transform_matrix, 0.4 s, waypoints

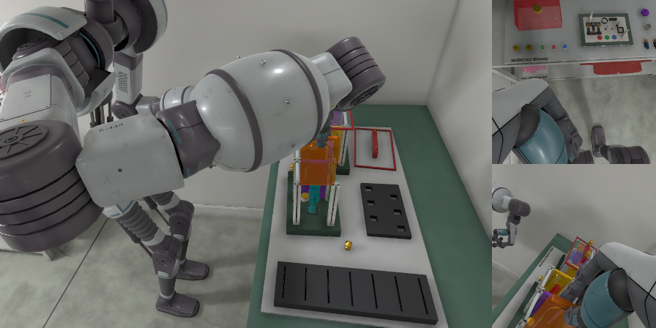R 634 -204 1178, -2 6 -100, 0 100 6, 3, tips 21 45 153, 33 67 155, 9 69 154. L 235 135 776, -56 -51 -66, -69 -16 71, 0, tips 30 -55 100, 26 -60 154, 8 -54 93. Base. Camera 600 -828 1635, -17 74 -65, 98 16 -7
right matrix: -1.000 -0.002 -0.024 0.634 -0.004 0.998 0.062 -0.204 0.024 0.062 -0.998 1.178; gripper: 0.003; thumb: 0.021 0.045 0.153; index: 0.033 0.067 0.155; middle: 0.009 0.069 0.154
left matrix: 0.461 -0.689 -0.558 0.235 -0.848 -0.158 -0.506 0.135 0.260 0.707 -0.658 0.776; gripper: 0.000; thumb: 0.030 -0.055 0.100; index: 0.026 -0.060 0.154; middle: 0.008 -0.054 0.093
base: 0.000 0.000 0.000

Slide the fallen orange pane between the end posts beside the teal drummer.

right matrix: -1.000 -0.002 -0.031 0.633 -0.004 0.998 0.064 -0.204 0.030 0.064 -0.998 1.089; gripper: 0.000; thumb: 0.022 0.062 0.148; index: 0.031 0.056 0.151; middle: 0.009 0.063 0.152
left thumb: 0.030 -0.055 0.099; index: 0.026 -0.059 0.154
